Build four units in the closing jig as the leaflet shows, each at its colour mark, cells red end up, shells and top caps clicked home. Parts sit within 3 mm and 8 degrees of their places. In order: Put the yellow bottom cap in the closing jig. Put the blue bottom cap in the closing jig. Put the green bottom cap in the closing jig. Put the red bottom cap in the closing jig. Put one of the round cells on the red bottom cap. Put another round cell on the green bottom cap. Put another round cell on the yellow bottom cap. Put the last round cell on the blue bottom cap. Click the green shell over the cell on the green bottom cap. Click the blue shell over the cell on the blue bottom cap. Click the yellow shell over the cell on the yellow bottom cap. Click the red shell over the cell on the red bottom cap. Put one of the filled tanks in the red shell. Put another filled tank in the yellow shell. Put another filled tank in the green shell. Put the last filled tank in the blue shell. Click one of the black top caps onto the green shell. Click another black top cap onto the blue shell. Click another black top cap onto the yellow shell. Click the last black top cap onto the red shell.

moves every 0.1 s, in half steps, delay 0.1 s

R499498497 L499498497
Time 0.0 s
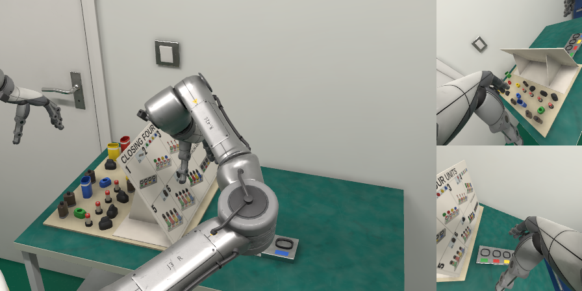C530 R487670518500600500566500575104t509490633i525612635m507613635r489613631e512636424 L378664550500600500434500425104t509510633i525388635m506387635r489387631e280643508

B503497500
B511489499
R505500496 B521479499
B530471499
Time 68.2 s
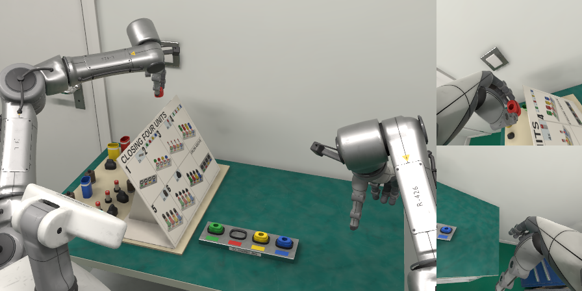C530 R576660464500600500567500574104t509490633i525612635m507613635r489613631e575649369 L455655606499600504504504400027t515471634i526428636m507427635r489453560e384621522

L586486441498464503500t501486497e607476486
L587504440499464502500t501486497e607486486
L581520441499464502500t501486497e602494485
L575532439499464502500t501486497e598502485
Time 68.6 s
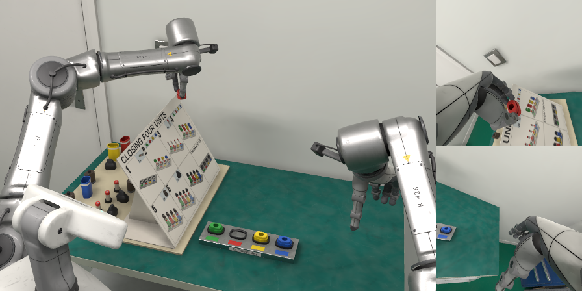C530 R576661464500600500567500574104t509490633i525612635m507613635r489613631e575649369 L473653594498600503532504405027t515471634i526428636m507427636r489453560e404615519

L569540438499464502500t501486497e592508486
L564548434499464502500t501486496e589512484
L557556430499464502500t501486496e585516483
L554560428497464501500t501486496e581520481
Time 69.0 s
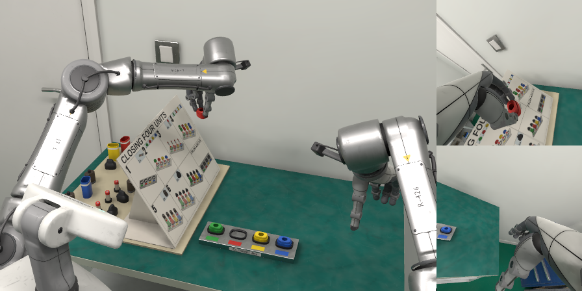C530 R577660464500600500567500574104t509490633i525612635m507613635r489613631e575649369 L488663580496600503557504418027t515471634i526428636m507427636r489453560e422615515

L547562428498466499500t500487497e577516476
L541564429498466499500t500487497e572520478
L537566429497468501500t500487497e569528483
L536570426497468501500t500487497i498508498
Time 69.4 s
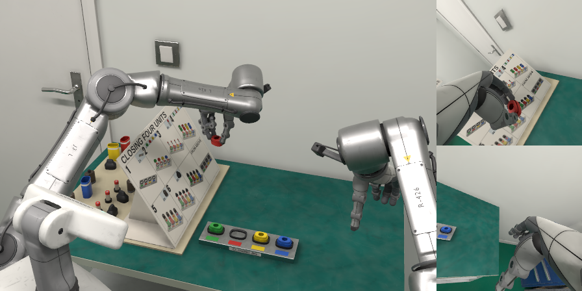C530 R577660464500600500567500574104t509490633i525612635m507613635r489613631e575649369 L499677564496600501576504436027t515471634i526428636m507429635r489453560e437617510

L534572426497468501500t500487497
L531574427497470501500t500487497m500506498
L527572429498474499500t500486497
L526572431498476499500t500486497
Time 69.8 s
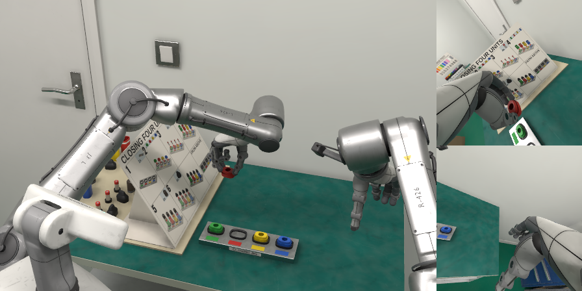C530 R577661464500600500567500574104t509490633i525612635m507613635r489613631e575649369 L507693548496600500589504455027t515471634i525428636m507429635r489453560e449623506

L524578434498476499500t500486497e550538485
L520582439498478499500t500486496e549542487
L516586450497484501500t500486496e542548494
L510582466t500486496e532548502
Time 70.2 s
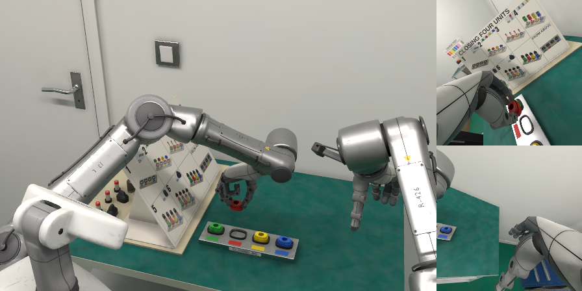C530 R577661464500600500567500574104t509490633i525612635m507613635r489613631e575649369 L512711534496600499596504471026t515471634i525428636m507429635r489453560e459630503

L504566483498498499500t500487497e523540505
L499542494t500487497e513528506
L497522498t500487497e507518504
L496510499t500486497e506512502
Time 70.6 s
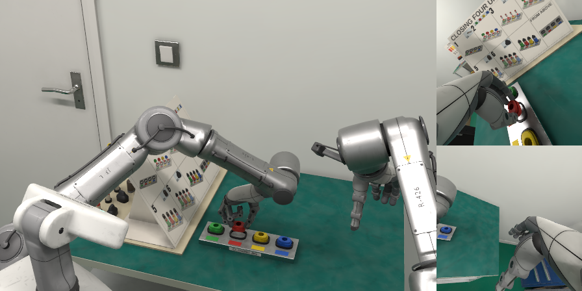C530 R577660464500600500567500574104t509490633i525612635m507613635r489613631e575649369 L514724531496600499596504473026t515471634i525428636m507429635r489453560e463637503

Lt500486497
L497500501t500486497m500505499
Lt500486496
Lt500487496m500505498
